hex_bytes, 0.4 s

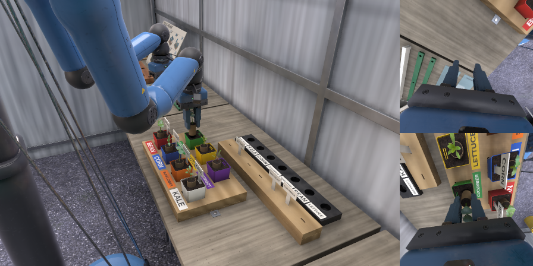R -31 485 897, 0 100 0, -92 0 -39, 25. L -150 455 1118, 0 100 0, -73 0 -68, 35. Base. Camera 1457, -1 50 86, 100 1 0

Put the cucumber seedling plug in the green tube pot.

8077F6879800800800C488008008008008008009F9800800800
